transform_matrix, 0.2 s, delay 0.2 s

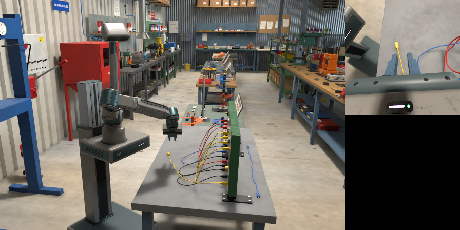R 400 161 141, -34 46 -82, 80 60 0, 22. Base. Camera 1415 -1191 773, -58 77 -28, 80 60 0
matrix: -0.490 0.804 -0.337 0.400 0.659 0.595 0.461 0.161 0.571 0.004 -0.821 0.141; gripper: 0.022
base: 0.000 0.000 0.000

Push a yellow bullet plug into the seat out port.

matrix: -0.654 0.606 -0.453 0.343 0.496 0.795 0.348 0.201 0.571 0.003 -0.821 0.076
